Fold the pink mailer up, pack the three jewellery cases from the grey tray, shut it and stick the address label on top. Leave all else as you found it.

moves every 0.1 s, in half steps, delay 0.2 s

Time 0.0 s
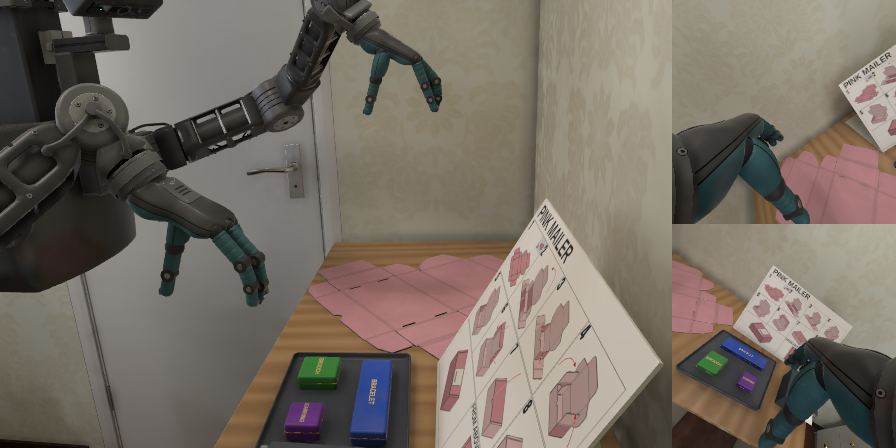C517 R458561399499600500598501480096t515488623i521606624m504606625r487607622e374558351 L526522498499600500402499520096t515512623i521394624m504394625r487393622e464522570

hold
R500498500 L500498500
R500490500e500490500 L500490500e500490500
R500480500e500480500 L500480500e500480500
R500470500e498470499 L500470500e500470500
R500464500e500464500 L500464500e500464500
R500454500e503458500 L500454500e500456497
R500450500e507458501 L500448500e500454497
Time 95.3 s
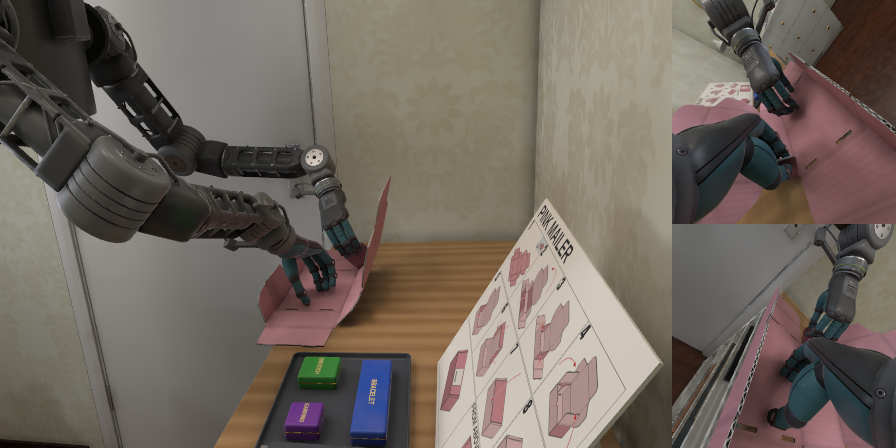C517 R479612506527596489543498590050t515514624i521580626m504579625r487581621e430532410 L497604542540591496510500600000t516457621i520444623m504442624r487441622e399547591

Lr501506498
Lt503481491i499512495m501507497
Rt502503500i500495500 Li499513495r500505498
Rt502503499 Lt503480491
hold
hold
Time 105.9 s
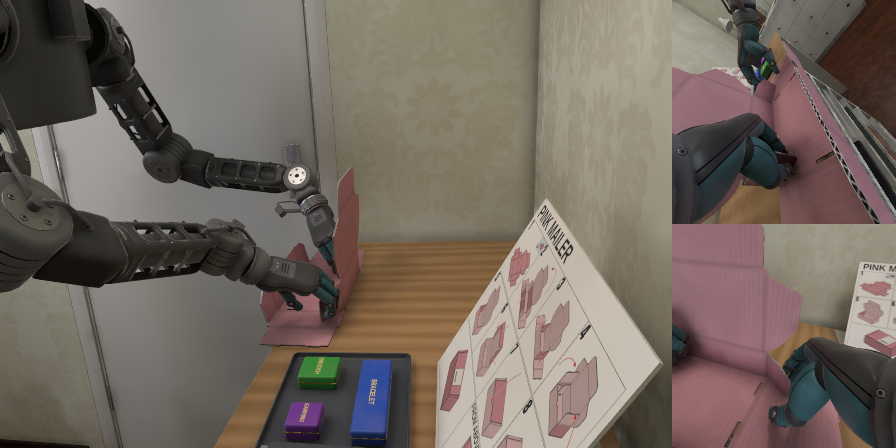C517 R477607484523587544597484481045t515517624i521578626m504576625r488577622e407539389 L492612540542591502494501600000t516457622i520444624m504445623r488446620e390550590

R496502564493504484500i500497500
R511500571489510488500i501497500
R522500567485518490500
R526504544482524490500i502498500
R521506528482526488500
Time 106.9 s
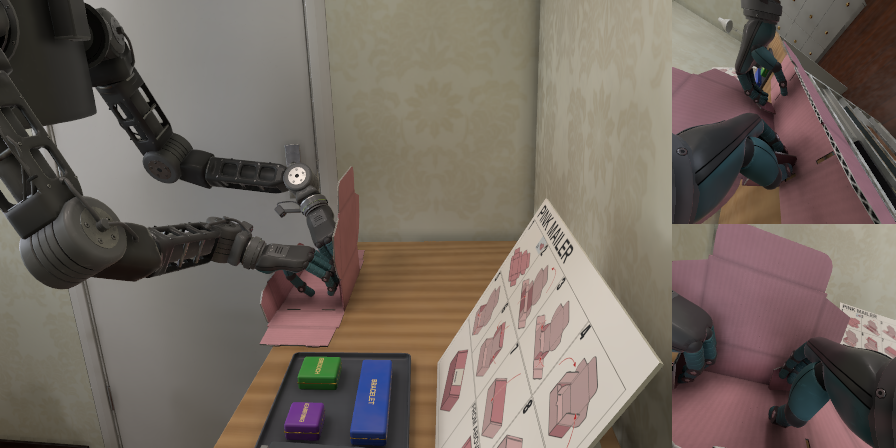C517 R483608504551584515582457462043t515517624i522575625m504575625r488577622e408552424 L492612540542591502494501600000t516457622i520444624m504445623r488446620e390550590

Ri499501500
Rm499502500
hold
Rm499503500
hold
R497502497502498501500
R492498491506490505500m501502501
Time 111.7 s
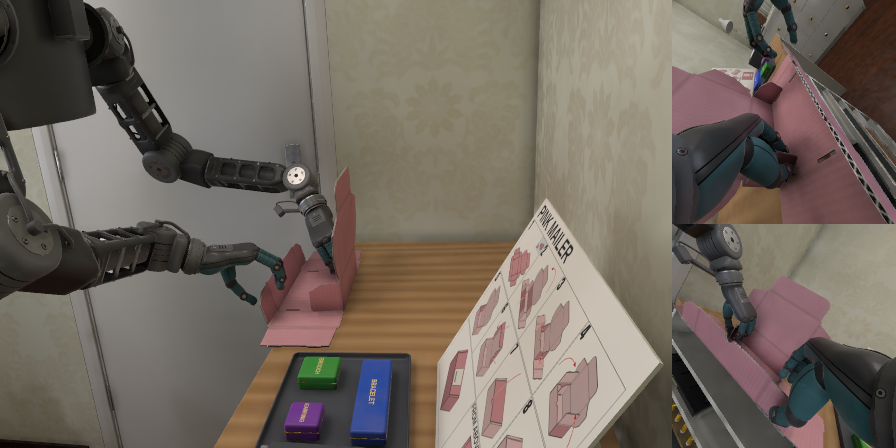C517 R456605490545588513585453524044t515518624i521576625m504577625r488577622e402543392 L491612540541591501494501600000t518457622i522445623m505447624r488447620e390550590

hold
hold
R523496485501494498500t500503500i500497500m500496500r500497500
R544492474503488497500t501508500i500496500m500498500r500496500
R556484479502478494500t500503500m500496500
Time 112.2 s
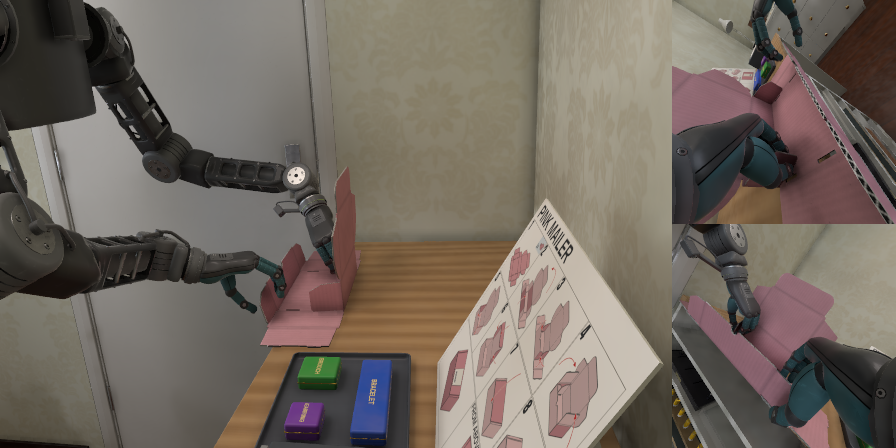C517 R457606489545588514584453526043t515518624i521576625m504576625r488577622e403542391 L491612540541591501494501600000t518457622i522445623m505446624r488447620e390550590

R551480498504470493500t500508499i500495499r500495500
R545478514504466493500t499499500i501500500m500499500r499500500
R536480525501466496500t499498500i500503500m500502500r500502500e536472494
R527484533500464500500r500504500e541474500
R521488538499464504500t500497500i500503500m500503500r500503500e542474506
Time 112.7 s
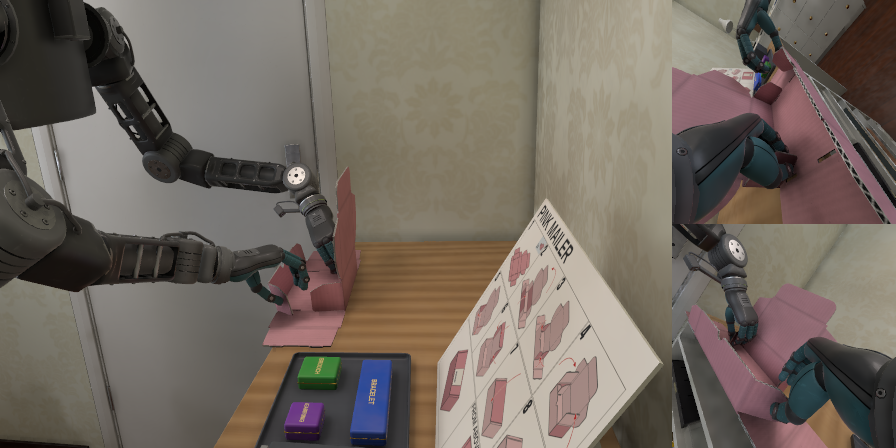C517 R469602490544585527573448544038t515520624i521572625m504573625r487573622e410534386 L491612540541591501494501600000t518457622i522445623m505447624r488447620e390550590

R517492540500466510500t501499500r500502500e541476510
R511494540503468515500t501499500i500502500r500502500e543476514
R505498538506472521500
R500500534508476525500t502502500
R495502535511480527500
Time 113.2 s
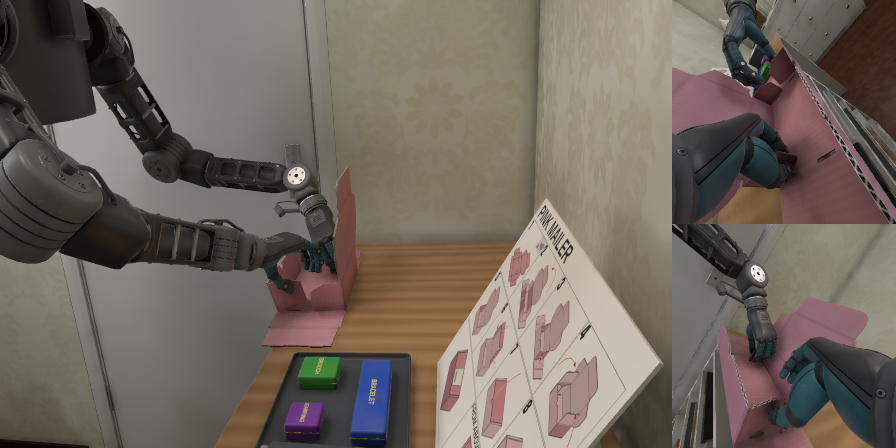C517 R473600500526588539562454563046t514515624i521576625m504576625r487577622e420528388 L491612540541591501494501600000t518457622i522445623m505447624r488447620e390550590

R490504534516482528500t502503500
R480508533518484528500t502503500
R477510531521488525500
R482508519514494517500
Rt501501500
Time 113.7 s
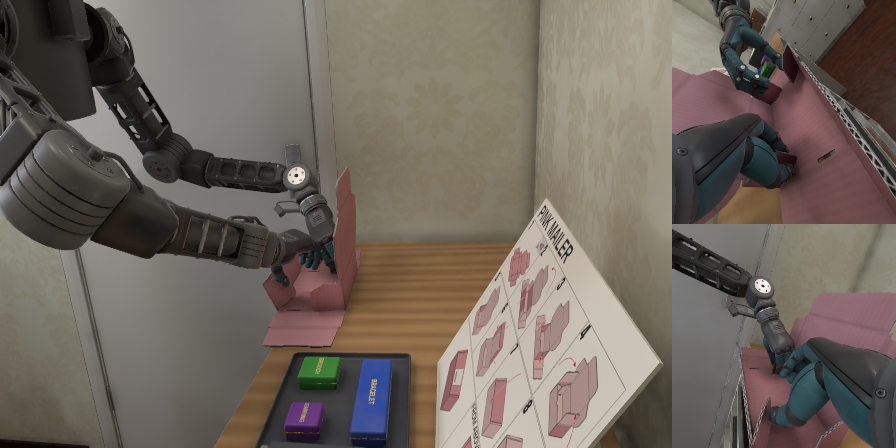C517 R469601509499585553563459566044t515517624i521576625m504576625r487577622e423530394 L491612540541591501494501600000t518457622i522445623m505447624r488447620e390550590

Rt501501500
hold
hold
R508494484490506487500
R517488470483512473500i500499500r500499500
R519486458483516468500t500499500
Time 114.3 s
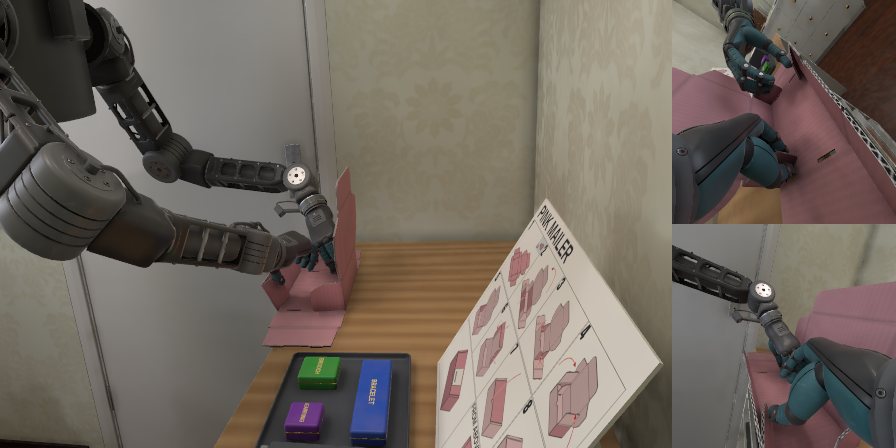C517 R468601510496583555563459566042t516519624i521576625m504576625r487577622e422530393 L491612540541591501494501600000t518457622i522445623m505447624r488447620e390550590

R512492458487520469500t499501500i501500500e475502471
R504494454489524470500t499500500i500499500m500499500e460514473
R497494453492528472500t499500500e448522475
R488496454496532476500e441528480
R482500456501536480500t500498500i500501500m500501500r500501500e443530487
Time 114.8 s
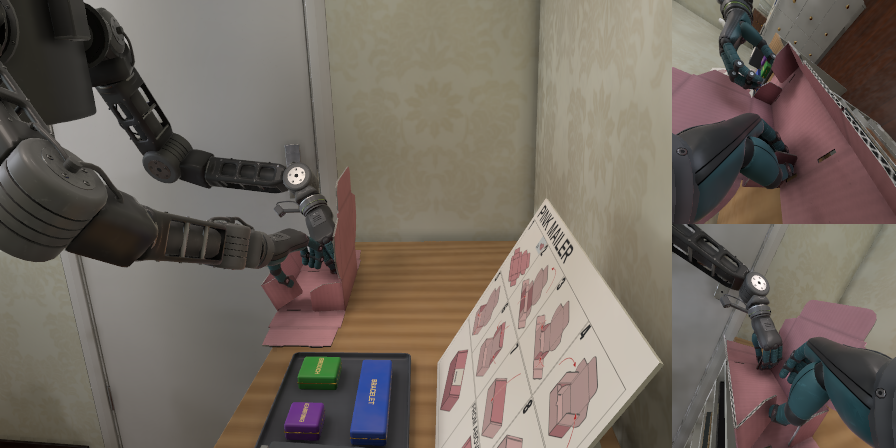C517 R472599499528587541562451561041t515519624i521576625m504576625r487576622e415531386 L491612540541591501494501600000t518457622i522445623m505447624r488447620e390550590

R474502463503538484500
R467504468505540488500t500497500i500502500m500502500r500502500
R466504475506540489500t500498500
R468506482505540491500t500498500i500502500m500502500
R475504487504540493500r500501500
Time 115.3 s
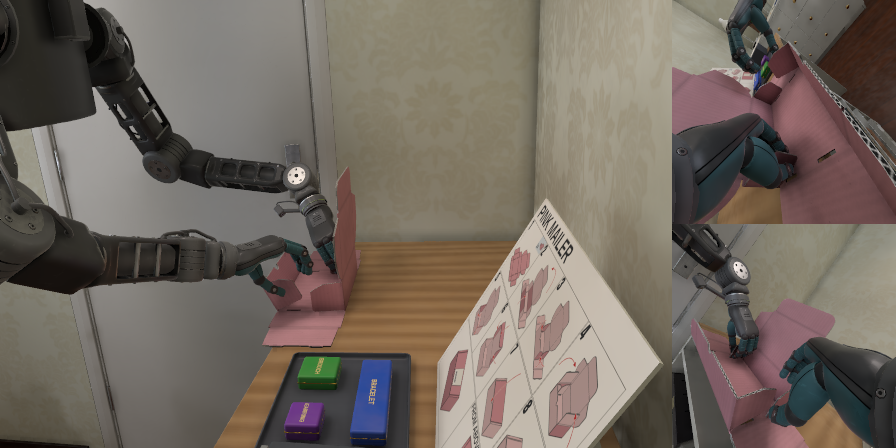C517 R467598489552581529571441539044t515517624i521577625m504577625r487577622e401539385 L491612540541591501494501600000t518457622i522445623m505447624r488447620e390550590

R478504489504540495500t500498500i500502500r500502500
R479506488504540495500m500501500e473534540
R479506488504542495500t500498500i500502500m500501500r500502500e474534544
R479504488502542494500m500501500
R478504489502540494500t500498500m500502500r500501500
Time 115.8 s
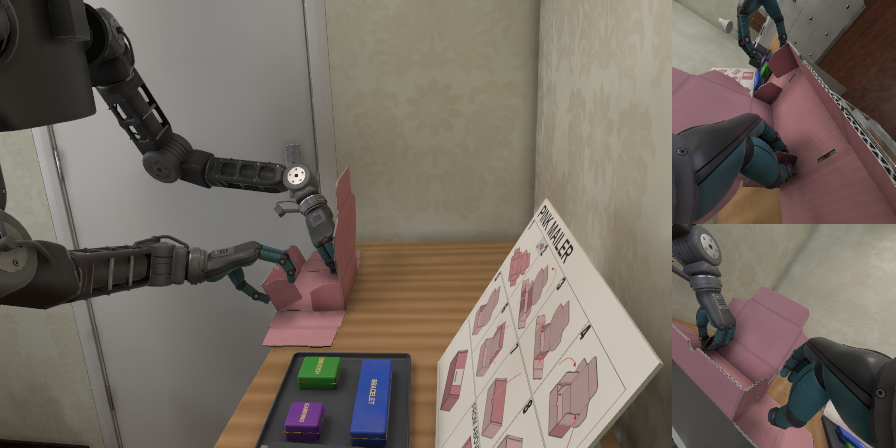C517 R461599485564576510576435507049t515515624i521579625m504579625r487580622e393548394 L491612540541591501494501600000t518457622i522445623m505447624r488447620e390550590

R479506488502540494500i500501500r500501500
R480506489505540494500t500498500i500502500m500502500r500502500
R482506488508540494500
R481508485509538492500t500498500i500503500m500502500r500503500
R482512480515536489500i500502500m500502500r500502500
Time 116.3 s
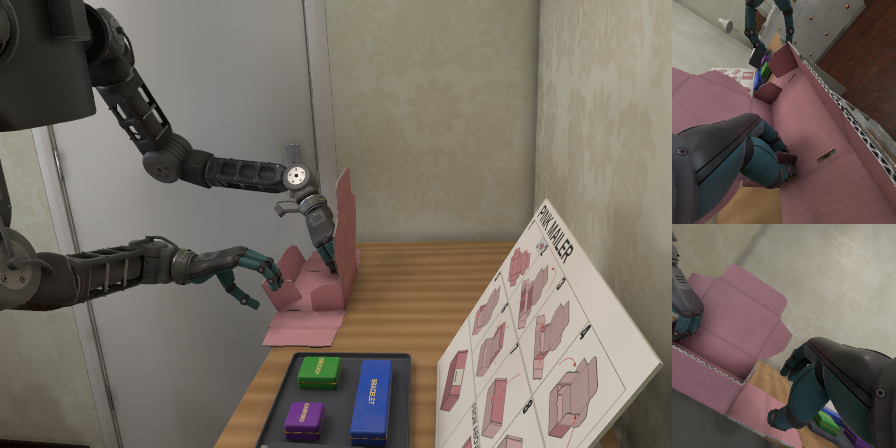C517 R457600482568573491571432482053t515513624i521581625m504581625r487581622e385555407 L491612540541591501494501600000t518457622i522445623m505447624r488447620e390550590

R485514477519532487500t500497500i500503500m500503500r500503500
R489516475523530485500e487506528
R489518475526526485500t500497500i500503500m500503500r500503500
R491518477527526483500
R489520475527526483500t501497500i500502500m500503500r500503500e463510529
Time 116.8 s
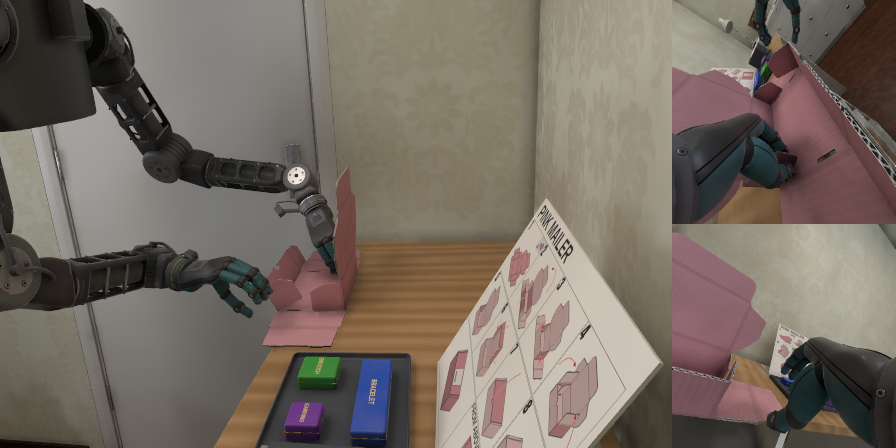C517 R453603476572567482552431449060t514509624i521585625m504584625r487585622e381558416 L491612540541591501494501600000t518457622i522445623m505447624r488447620e390550590

R489516478523524485500e463508529
R490514481519518487500i500502500
R496508486513514490500t500499500i500501500
R498506490509510495500
R497504495
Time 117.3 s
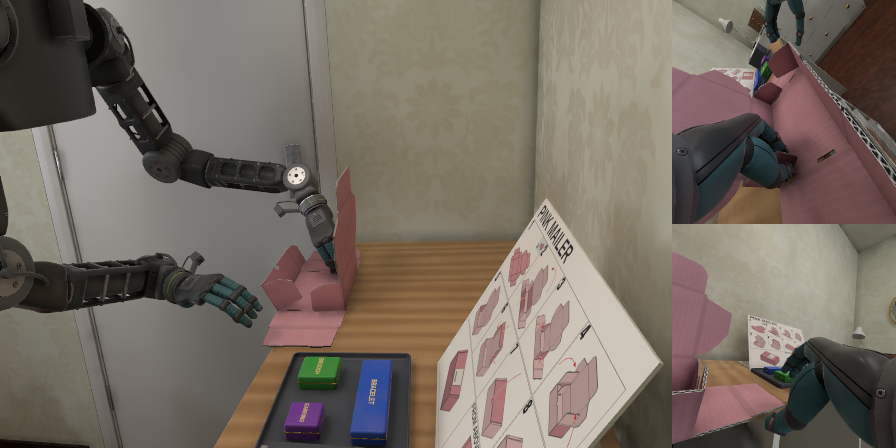C517 R452607472577561481533437430066t515507624i521587625m504587625r487588622e374559421 L491612540541591501494501600000t518457622i522445623m505447624r488447620e390550590

R498502496501502498500
hold
hold
hold
R501512496503502497500t500498500i500502500m500503500r500502500
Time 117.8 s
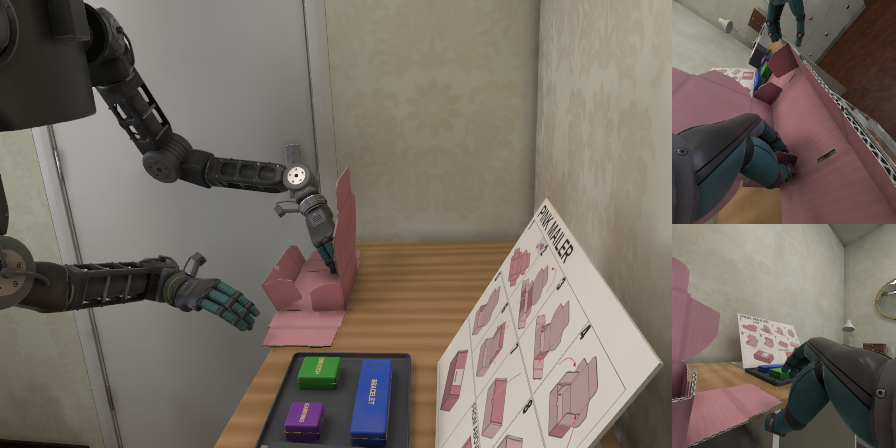C517 R451607471577561480529439426066t515506624i521588625m504587625r487588622e374559422 L491612540541591501494501600000t518457622i522445623m505447624r488447620e390550590

R504524493505506494500t500496500i500504500m500505500r500504500
R508532491505508491500t500496500
R512530492504508493500m500502500
R529518490503506497500
R545504490
R547484490500500500500
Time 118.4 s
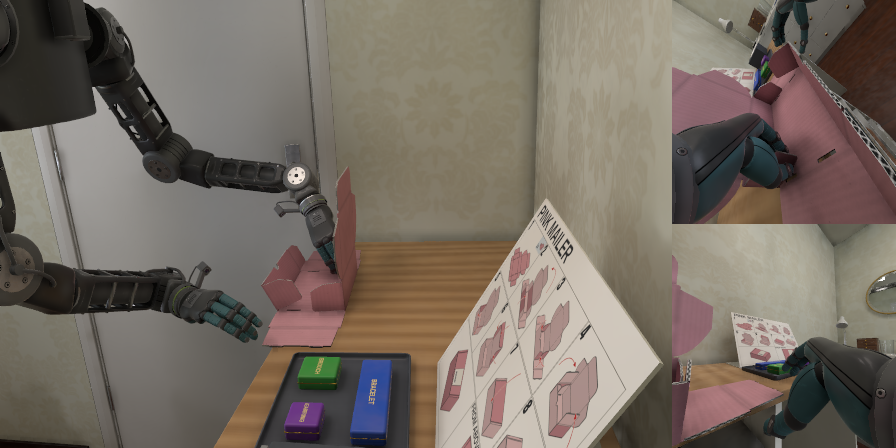C517 R454613469579557478522440423074t515502624i521591625m504592625r487592622e376560428 L491612540541591501494501600000t518457622i522445623m505447624r488447620e390550590

R537466496499496502500t500499500i500501500m500501500r500501500
R525452505498492509500
R521444512496488515500
R519446524489484517500
R519452534483482517500t503501500
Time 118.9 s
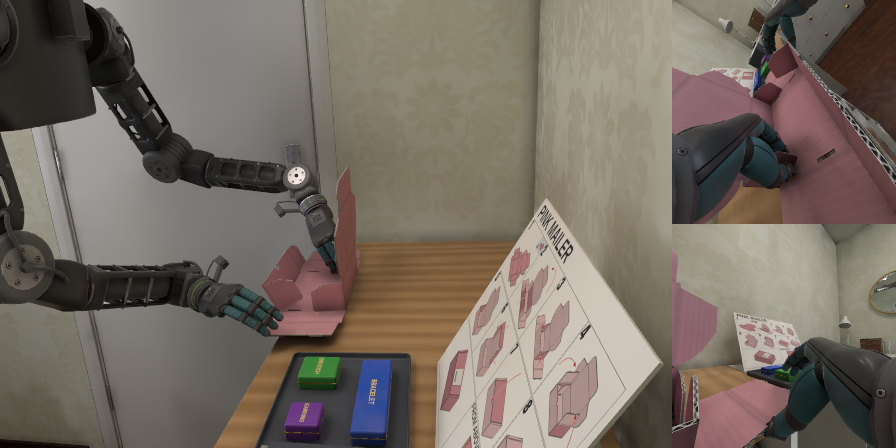C517 R464605469577561481529440425077t513501624i521592625m504593625r487593622e379559423 L491612540541591501494501600000t518457622i522445623m505447624r488447620e390550590

R519462539479480516500t504501500e525496492
R518470541477476512500t504502500i500498500m500499500r500496500
R514482540478474505500i500499500r500499500
R509492536480472499500
R505498532480470496500t505500501
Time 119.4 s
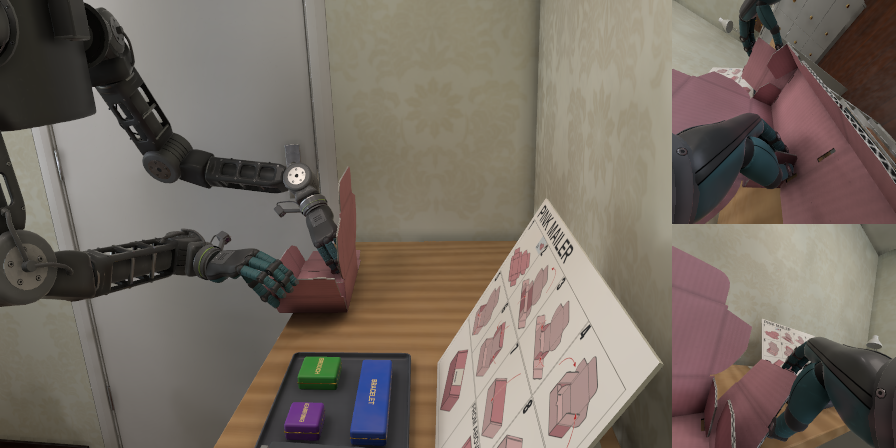C517 R468596478572567483547434442075t512502624i521591625m504592625r487591622e384558420 L491612540541591501494501600000t518457622i522445623m505447624r488447620e390550590

R504500529481468495500m500499500
R503500528483472496500
R503500521485476496500t504498500
R502500517490484497500t503498500
R501500511494490498500
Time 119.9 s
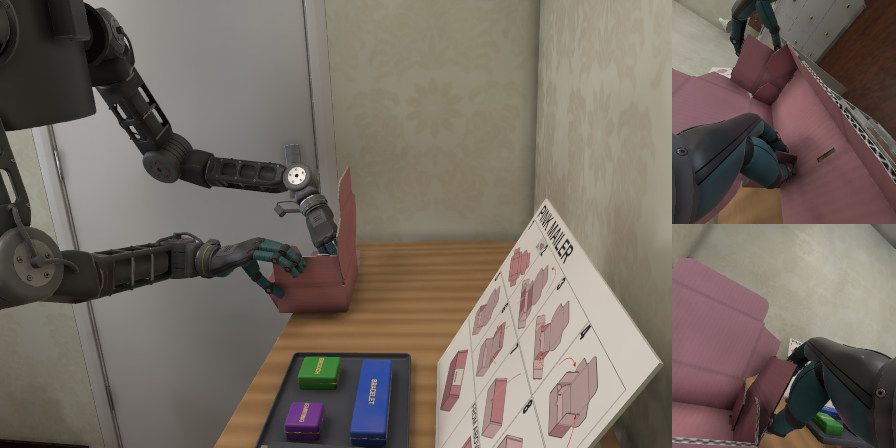C517 R469595486578562491557425467072t515504625i521591625m504591625r487591622e388557416 L491612540541591501494501600000t518457622i522445623m505447624r488447620e390550590

R501500506497494500500
Rt503498499
hold
R499500502
Rt502499500
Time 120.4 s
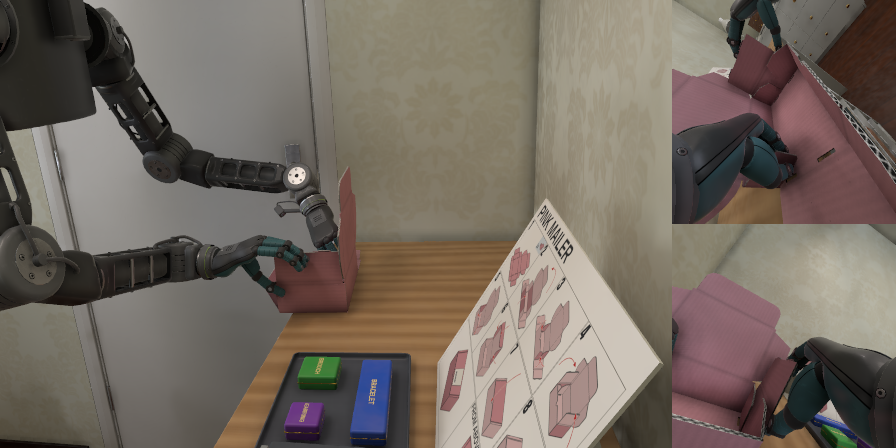C517 R470595488579561494559423475073t516503624i521591625m504591625r487591622e389556414 L491612540541591501494501600000t518457622i522445623m505447624r488447620e390550590

hold
hold
R500502503504486501500t501501500i500498500m500499500r500499500
R503504503509472505500t500502500i500499500r500497500
R503504500509464508500t501508500i500495500m500498500e518476437
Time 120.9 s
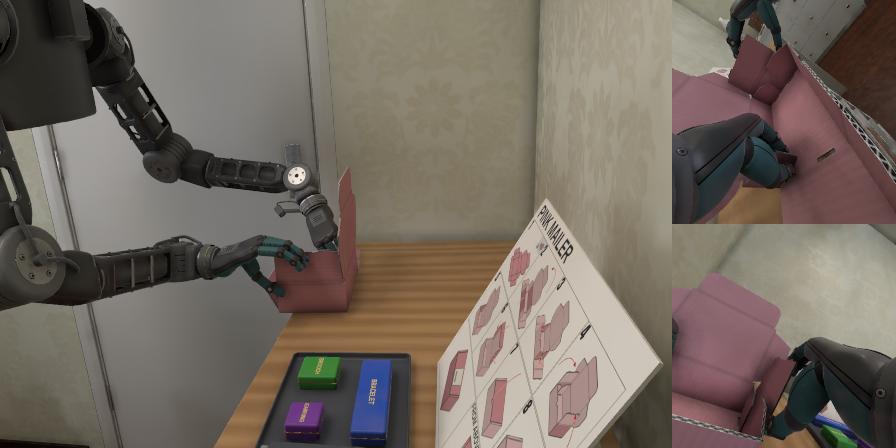C517 R470595488579561495559423475074t515502624i521591625m504591625r487591622e389556413 L491612540541591501494501600000t518457622i522445623m505447624r488447620e390550590

R503504503509464508500t501516500i500491500m500495500r500497500
R506504502509462508500t502524499i500486500m500492500
R505506504511462509500i500488500m500492500r500498500
R504504501511462509500t501506500i500495500m500496500
R502504504510464510500t500494500i500501500m500500499
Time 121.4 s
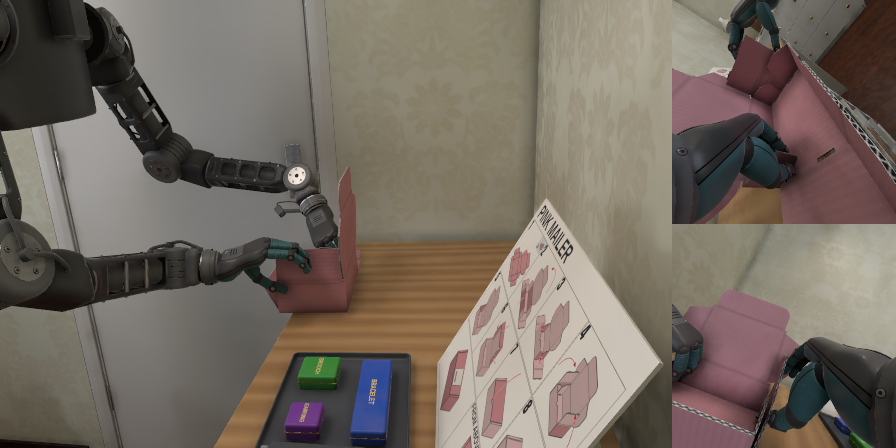C517 R471596490572566524569428490046t515521624i521580625m504584625r487588622e394549398 L491612540541591501494501600000t518457622i522445623m505447624r488447620e390550590

R501504506510464510500t500490501i501504500m500502500
R499506507508464512500t501490500i501504500m500502500
R494504508510462513500t501492501i501504501m500502501
R487504510509464515500t501493500i501503500e525468469
R477504512507474516500t501490500i501506500m500505500r500503500
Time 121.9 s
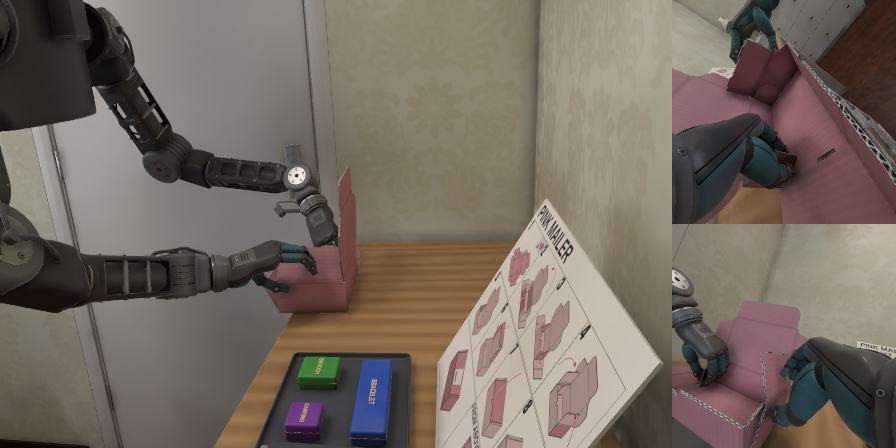C517 R471597491554569549576436507051t514516624i520582625m504584625r487587622e399541388 L491612540541591501494501600000t518457622i522445623m505447624r488447620e390550590

R470506517506486515500m500504500r500502500
R465506520507504511500t502491500i502503500m500504500r500503500
R468506520503520505500t501495500r500501500
R478504518500532503500t500499500i502498500
R490504518500538500500t501502501i501497501r500499500
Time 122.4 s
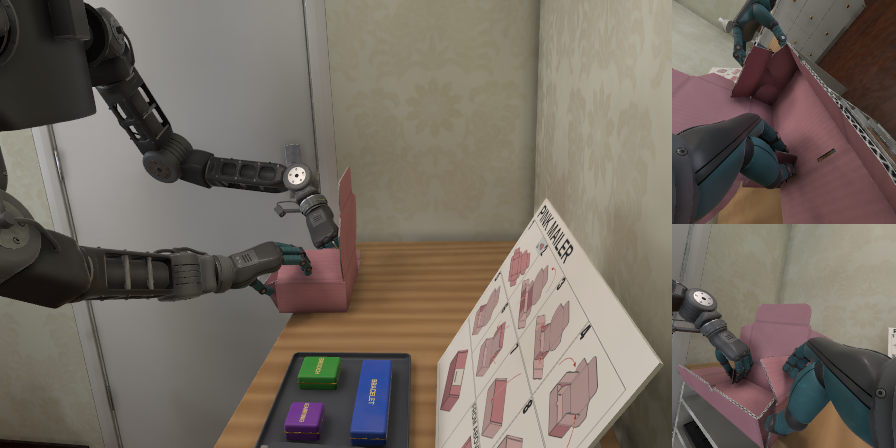C517 R464598494540570559582443511071t514504624i520592625m504589625r487589622e399541386 L491612540541591501494501600000t518457622i522445623m505447624r488447620e390550590

R503504518498540499500t502511501i500493501m500497500r500495500e484540557
R511506515495538496500t501511500i500493501
R522506511487530500500t501511500
R528506507479520503500t500509499i500494500m500497499r500497500
R523506506471510510500t500505500m500497500r500496500
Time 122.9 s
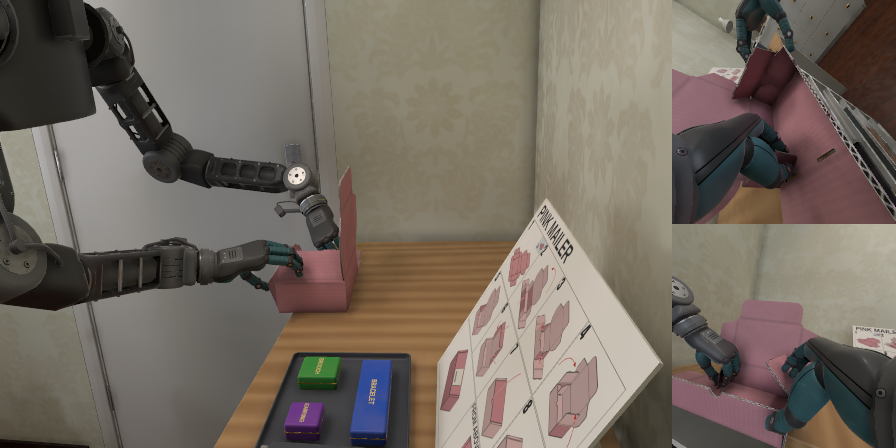C517 R465598498557570544580442487062t515511625i521588626m504587625r487585622e394550399 L491612540541591501494501600000t518457622i522445623m505447624r488447620e390550590

R515506507466504516500t500504500i500495500m500496500r500495500
R508506506465500520500t501504500
R506506505463500519500t500503500i500498500m500499500r500499500
R505508504462500518500t500501500i500501500m500501500r500501500e527500524
R505510504462498518500t499500500m500501500
